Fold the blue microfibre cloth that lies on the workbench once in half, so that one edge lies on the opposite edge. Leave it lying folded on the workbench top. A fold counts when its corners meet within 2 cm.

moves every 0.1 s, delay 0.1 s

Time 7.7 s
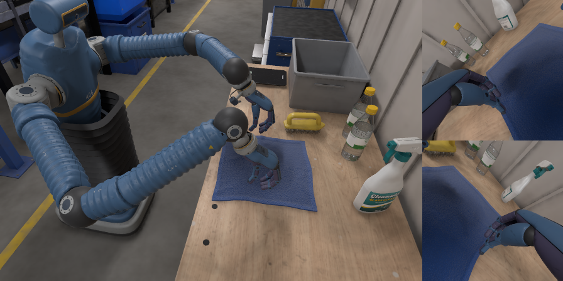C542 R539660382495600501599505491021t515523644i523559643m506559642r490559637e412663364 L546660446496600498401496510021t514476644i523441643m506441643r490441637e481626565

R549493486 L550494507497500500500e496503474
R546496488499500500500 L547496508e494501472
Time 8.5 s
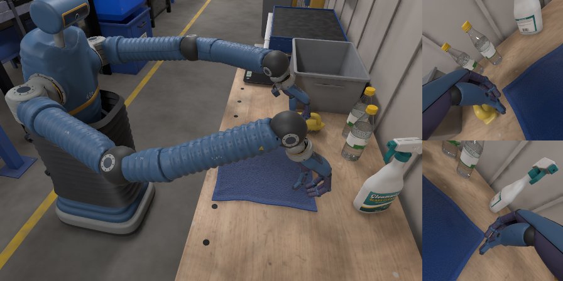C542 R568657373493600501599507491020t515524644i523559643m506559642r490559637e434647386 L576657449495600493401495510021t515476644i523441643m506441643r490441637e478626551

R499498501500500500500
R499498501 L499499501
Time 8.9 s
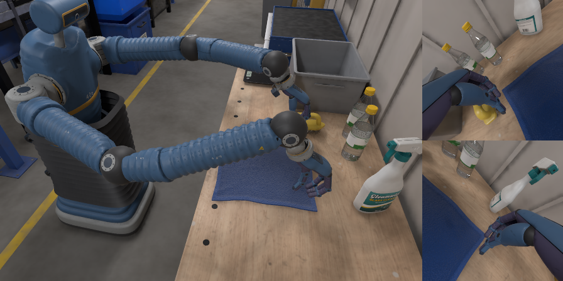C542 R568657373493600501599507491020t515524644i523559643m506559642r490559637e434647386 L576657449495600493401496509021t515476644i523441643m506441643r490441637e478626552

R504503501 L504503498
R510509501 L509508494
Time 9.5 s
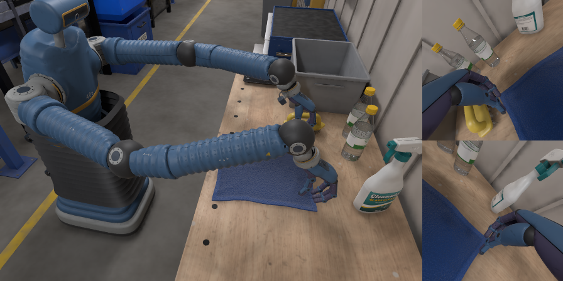C542 R574664373493600501599507490020t515524644i523559643m506559642r490559637e439646393 L582664445494600493401495510021t515476644i523441643m506441643r490441637e474629539

R506518502499501499500 L506519497500501498500
R503516502500501499500 L501517499
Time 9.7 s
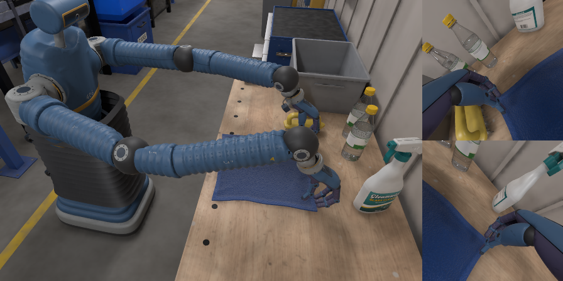C542 R577669373492600501599508489020t515524644i523559643m506559642r490559637e441646396 L586669443494600494401495511021t515476644i523441643m506441643r490441637e471631531

R500512502 L499513502
R499508502 L497509502
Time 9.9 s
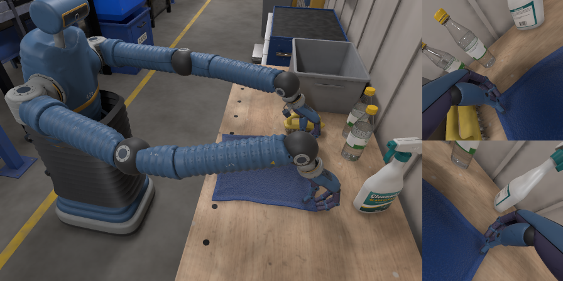C542 R578674373493600501599507488020t515524644i523559643m506559642r490559637e441648397 L587674442495600494401496512021t515476644i523441643m506441643r490441637e470634527

Ri500501500 L496504503
Rt500501500
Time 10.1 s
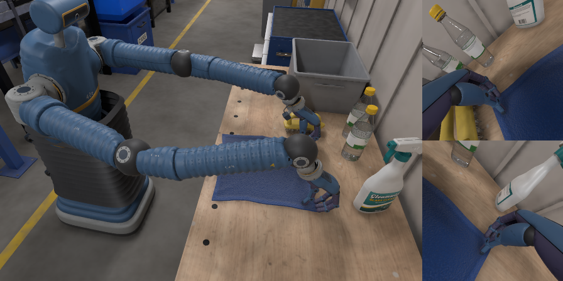C542 R578675373494600501599507488020t515523644i523558642m506559642r490559637e441648397 L587675442496600494401497512020t514476644i523442642m506441642r490441637e470634527

R499504501
hold
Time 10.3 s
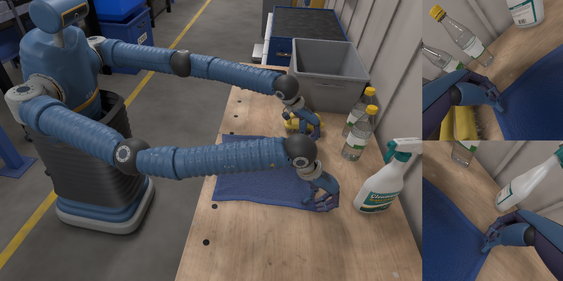C542 R579675373494600501599506488020t514523644i523558642m506559642r490559637e441648397 L587675442496600494401497512020t515476644i523441642m506441642r490441637e469634526

R498503501m500500501 Lt501500500i501499500m499500500
Ri501502501
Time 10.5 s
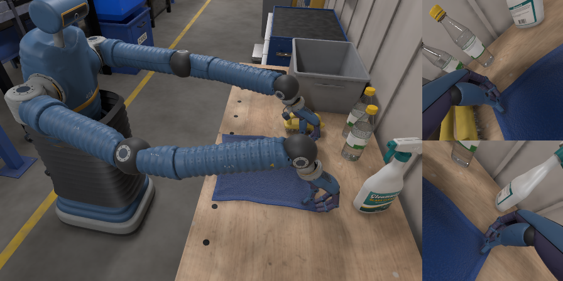C542 R579675373494600501599507489020t514523644i523558642m506559642r490559637e442648397 L587675442496600494401497512020t515476644i523441642m506441642r490441637e469634526

hold
Rt500504500i500498501m500497501r500496500 Lt500496500i500504500m500503500r500503500
Rt500505499i500496500m500495500r500495500 Lt500495500i500505500m500504500r500505500
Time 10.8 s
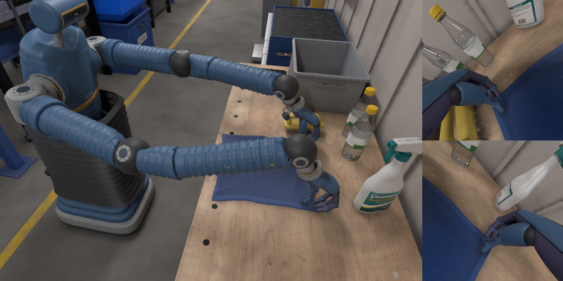C542 R579675373494600501599506488019t514524644i523558642m506558642r490558637e442648397 L587675442496600494401497512019t515476644i523442642m506442642r490441637e469634526

Rt500505500i500495500m500495500r500495500 Li500505500m500504501r500505500
Rt500505500i500495500m500495500r500495500 Lt500499500i500505500m500504501r500505500
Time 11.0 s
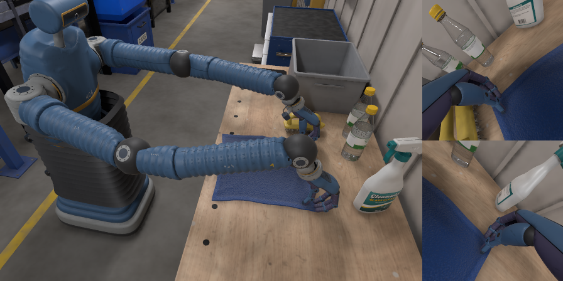C542 R578675373494600501599506488013t514526644i523555642m506555642r490555637e442648397 L587675442496600494401496512015t515475644i523445642m506445642r490444637e469634526

Rt501500500i500496500m500496500r500495500 Li500505500m500504500r500505500
Ri500496500m500495500r500495500 Li500505500m500505500r500505500
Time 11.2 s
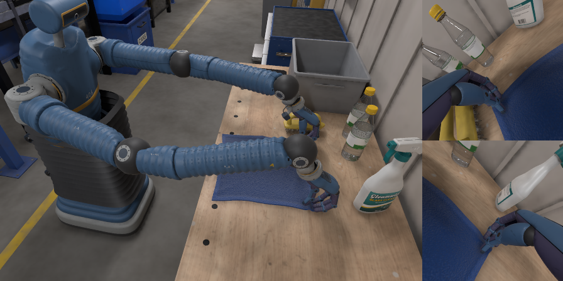C542 R578675373493600501599507489009t514526644i523551642m506551642r490551638e442648398 L587675442496600494401496512012t515475644i523449642m506448642r490448638e469634526

Ri500496500m500496500r500495500 Li500505500m500505500r500505500
Ri500496500m500496500r500495500 Li500505500m500504500r500505500
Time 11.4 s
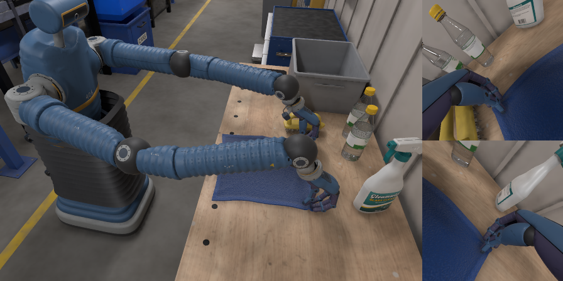C542 R578675373493600501599507489007t515526644i523548642m506548642r490548638e442648398 L587675442496600494401496512009t515475644i523452642m506451642r490451638e469634526

Ri500496500m500496500r500495500 Li500505500m500504500r500505500
Ri500496500m500496500r500495500 Li500505500m500504500r500505500
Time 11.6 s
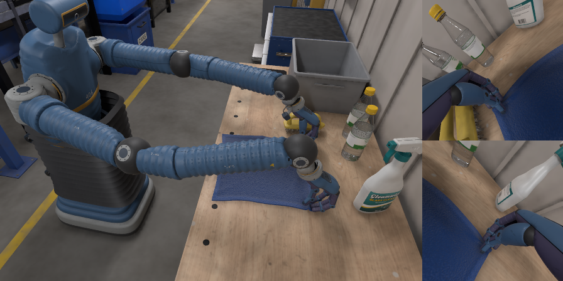C542 R578675373493600501599507489005t515526644i523547642m506547642r490546638e442648398 L587675442496600494401496512007t514475644i523455642m506453642r490454638e469634526

Ri500496500m500496500 Lm500504500r500504500
Rt500501500i500499500m500501500 Li500501500m500501500
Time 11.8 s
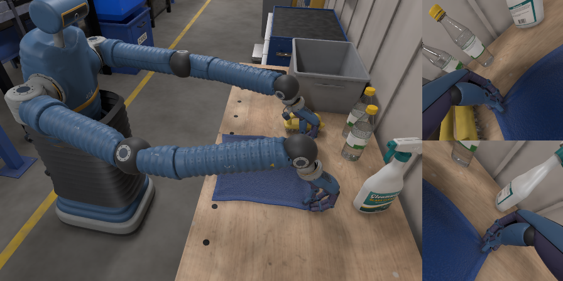C542 R578675373493600501599507489003t515526644i523544642m506544642r490542638e442648398 L587675442496600494401496512004t515476644i524458642m506456642r490457638e469634526

Rt500507500i499498499m500499499 Lt501493500i499503498
Rt501513500i498496498m500498499 Lt501488500i498505497m500501499
Rt501516499i498494497m500496498 Lt501484500i497507497m500502499
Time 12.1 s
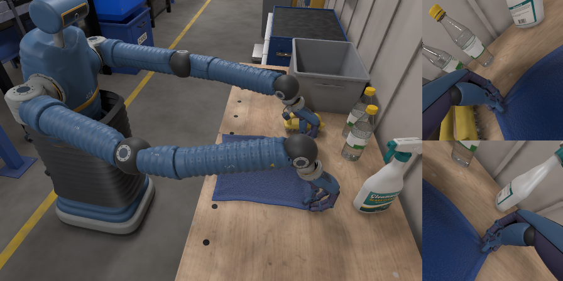C542 R578675373493600501599507489002t514527644i523543642m506544642r490542638e442648398 L587675442496600494401496512003t515475644i523458642m506456642r490458638e469634526

hold
Li498507497
Lm500502499
hold
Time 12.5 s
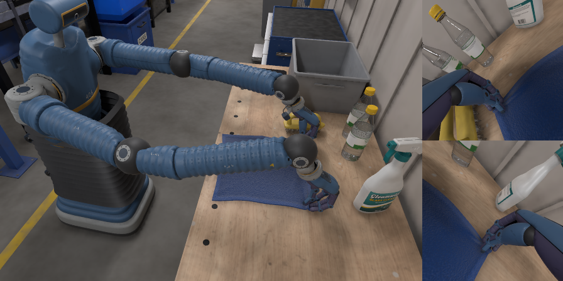C542 R578675373493600501599507488001t514528644i522543641m506544642r490542638e442648398 L587675442496600494401496512002t514474644i523459642m506456641r490458638e469634526

hold
R497496501499501498500 L496496503499500498500
R494487501499501497500e494503490 L494488503499500497500
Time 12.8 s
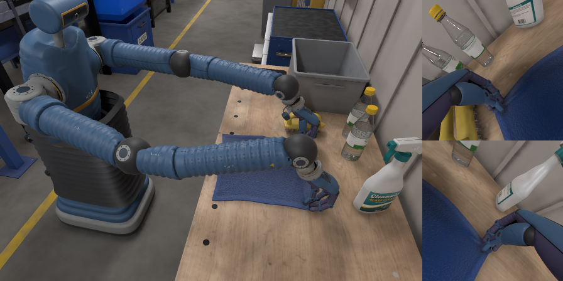C542 R578675373493600501599507488000t514528644i522543641m506544642r490542638e441649397 L587675441496600494401497512002t514474644i523458642m506456641r490458638e470634529

R489476502499500495500t501515499e488505481 L490478505499500495500
R483465503500500493500e483507475 L483467504499500493500t501486499e511489532
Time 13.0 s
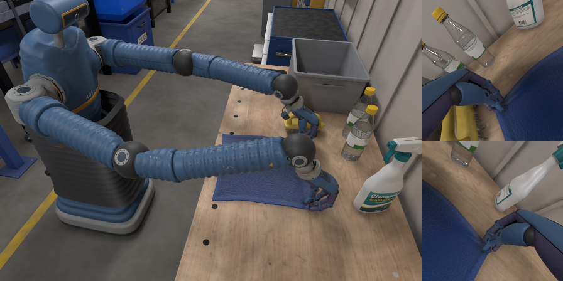C542 R578673373495600500599504488000t514529644i522543642m506545642r490542638e438650391 L586673442498600493401499512001t514473645i523458642m506456642r490458638e474634536

R474461504500500491500 L474462506499500492500
R466462505499500490500 L466463505498501492500m500503498
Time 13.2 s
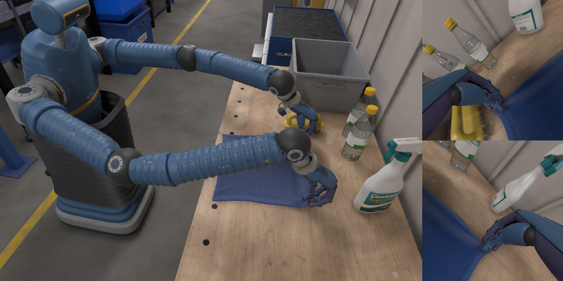C542 R574665374502600500599498488000t514529644i523544642m506545642r490542638e432653383 L583665442504600493401505512001t514473644i524458643m506456642r490458638e477629547

R460468505499500490500 L462469506498501491500t501485499i497508496
R456474506500500490500 L458475506499500491500m500504498
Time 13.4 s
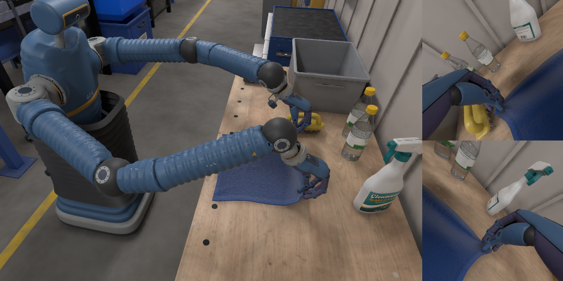C542 R569659374507600498599492488000t514529644i523544642m506545642r490542638e428655379 L577659443509599492401510512001t514473644i524458643m506456642r490458638e479628553

R453480507500499491500i498493497m499495498 L455481507499500492500e504491534
R450485507499499491500 L452486507499500492500e503491529
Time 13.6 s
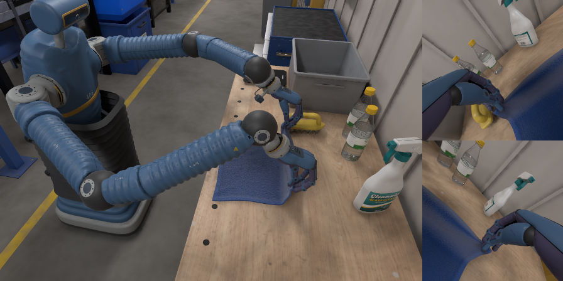C542 R560653375515599498598485488000t514530644i523544642m506545642r490542638e420659370 L569654444517598491402518512001t514472644i523458643m506456642r490458638e480625562

R448492507499500490500 L451493507499500491500e502495527
R449498507500500491500e452520469 L452498506499500492500e502500522
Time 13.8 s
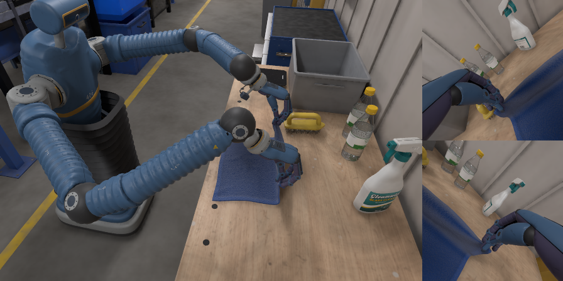C542 R548650377524597496596476489000t514530644i522544642m505545642r490542638e405666359 L557651446525596490404526512001t514472644i523457643m506456642r490458638e481621573

R460502505500500493500 L461501505499500494500e502504513
R472502504500500495500m500494498 L473502504499500496500e501503507
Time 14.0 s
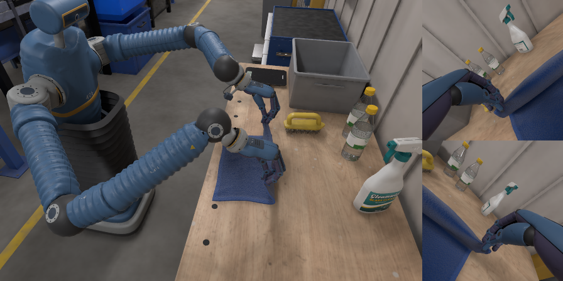C542 R540650378529595496595470488000t514530644i522544642m505545642r490542638e399668355 L550651447530595489406531512001t514472644i523457643m506456642r490458638e481621576

R486503503 L487503503500500498500
hold
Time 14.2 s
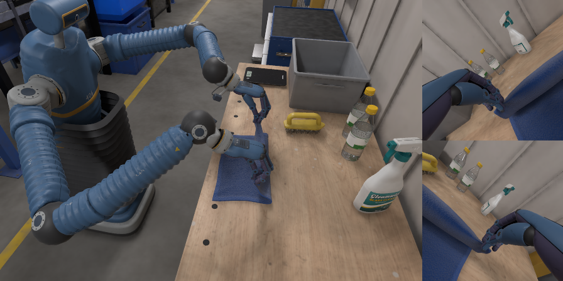C542 R533651379534594496593466488000t514530644i522544642m505545643r490542638e392670351 L543651447534593488407535511001t514472644i523457643m506456642r490458638e481621580

hold
hold
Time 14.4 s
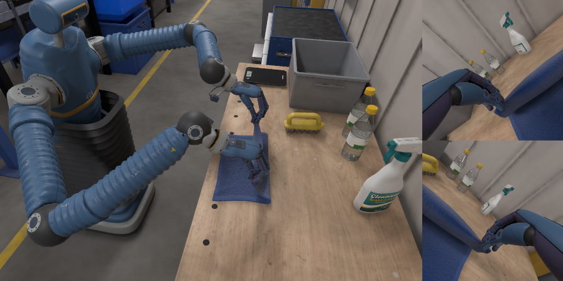C542 R533651379534594496593466488000t514530644i522544642m505544643r490542638e391670351 L543652448534593489407535511001t514472644i523457643m506456642r490458638e481621579

R499497501
hold
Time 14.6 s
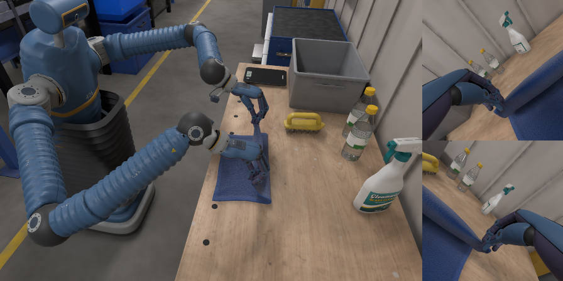C542 R533651379534594496593466488000t514530644i522544642m505544643r490542638e391670351 L543652447534593489407535511001t514472644i523457643m506456642r490458638e481621579

R496499502 L496499502
R488503503500500498500 L488503502500500498500
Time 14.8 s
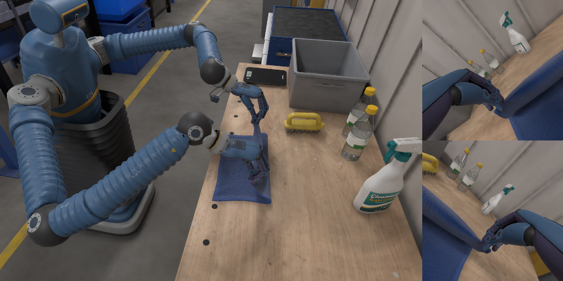C542 R533651379534594496593466488000t514530644i522544642m505544643r490542638e391670351 L543652447534593489407535511001t514472644i523457643m506456642r490458638e481621579

R478507503499500495500 L478507503499500496500
R469513503499500493500 L470512504499500494500
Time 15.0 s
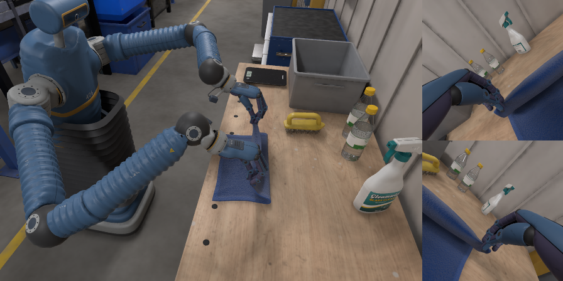C542 R530652379536593496593464488000t514530644i522544642m505544643r490542638e386672349 L540653447536593489408537511001t514472644i523457643m506456642r490458638e482622581

R465518504499500492500 L466517505499500493500e502509504
R466523504499500492500 L467522504499500492500e502510503
